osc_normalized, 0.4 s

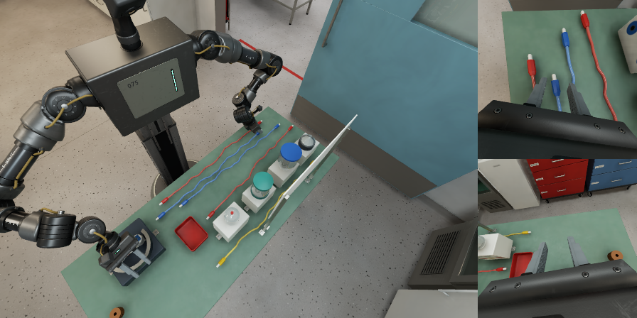R 546 -364 238, 73 17 -67, 23 -97 0, 40. L 262 463 52, 15 55 -82, 97 -26 0, 41. Base. Camera 767 -183 1077, -35 36 -87, 64 77 6

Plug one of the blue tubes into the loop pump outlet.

[0.000, 0.000, 0.000, 0.000, 0.000, 0.000, 0.27, -0.006, 0.005, -0.180, -0.001, 0.000, -0.012, 0.25, 0.000, 0.000, 0.000]
